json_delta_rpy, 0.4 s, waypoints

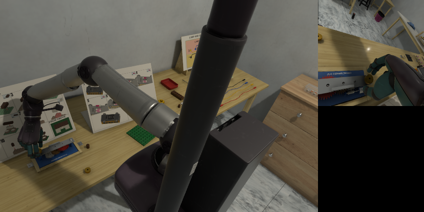R 542 285 835, 0 0 -100, -82 58 0, 37, tips 15 21 124, 23 72 125, 6 73 126, -10 42 60, -22 40 55. Base. Camera -186 386 1621, 53 -59 -61, -65 -74 14

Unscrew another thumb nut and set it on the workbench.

{"arm": {"position": {"x": -1.1, "y": -3.2, "z": 0.4}, "rotation": {"roll": 0.2, "pitch": 0.4, "yaw": -63.5}, "grip": 0.39, "thumb": {"thumb_x": 0.6, "thumb_y": -0.4, "thumb_z": -0.2}, "index": {"index_x": 0.0, "index_y": 0.8, "index_z": 0.0}, "middle": {"middle_x": 0.0, "middle_y": -0.2, "middle_z": 0.0}, "ring": {"ring_x": 0.3, "ring_y": -2.1, "ring_z": 6.0}, "little": {"little_x": 0.4, "little_y": -0.7, "little_z": 4.6}}}
